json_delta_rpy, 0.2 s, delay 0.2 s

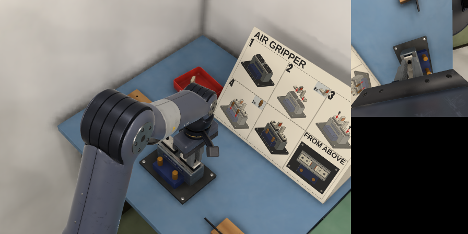R 523 18 903, -1 0 -100, -97 24 1, 16. Base. Camera -84 -328 1915, 53 35 -77, 56 -83 1

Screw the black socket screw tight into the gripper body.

{"arm": {"rotation": {"roll": 0.3, "pitch": 0.2, "yaw": 23.9}}}
